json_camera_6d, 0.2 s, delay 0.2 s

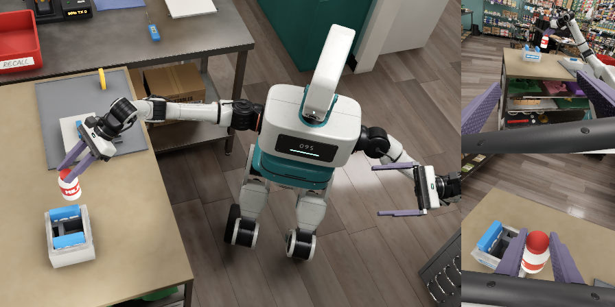R -484 58 1443, -70 69 18, -56 -69 46, 37. L 446 111 1480, -100 5 1, -4 -96 28, 128. Base. Camera 1471, 10 -61 -79
{"right": {"position": [-0.484, 0.058, 1.443], "rotation": [-0.441, -0.214, -0.871, -0.565, -0.689, 0.455], "gripper": 0.037}, "left": {"position": [0.446, 0.111, 1.480], "rotation": [-0.021, -0.281, -0.959, -0.044, -0.958, 0.282], "gripper": 0.128}, "base": [0.000, 0.000, 0.000]}

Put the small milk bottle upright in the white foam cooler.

{"right": {"position": [-0.475, 0.126, 1.395], "rotation": [-0.414, -0.198, -0.888, -0.610, -0.664, 0.433], "gripper": 0.028}, "left": {"position": [0.447, 0.111, 1.480], "rotation": [-0.021, -0.281, -0.959, -0.043, -0.958, 0.282], "gripper": 0.128}, "base": [0.000, 0.000, 0.000]}
